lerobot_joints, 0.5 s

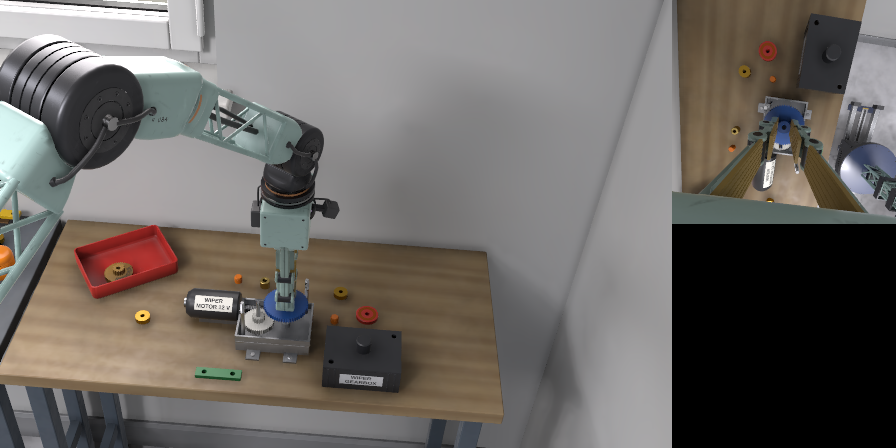R joints 33 52 78 0 50 57, 811 -498 112, 0 0 -100, -100 0 0, 24. Torso joints 143. Camera -290 -601 1237, 76 1 -65, 6 -100 5
{"j1.pos": 32.5, "j2.pos": 51.7, "j3.pos": 78.4, "j4.pos": 0.1, "j5.pos": 49.9, "j6.pos": 57.3, "grip.pos": 13, "t1.pos": 143.1}

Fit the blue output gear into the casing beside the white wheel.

{"j1.pos": 32.5, "j2.pos": 52.3, "j3.pos": 78.6, "j4.pos": 0.1, "j5.pos": 49.0, "j6.pos": 57.3, "grip.pos": 0, "t1.pos": 143.2}
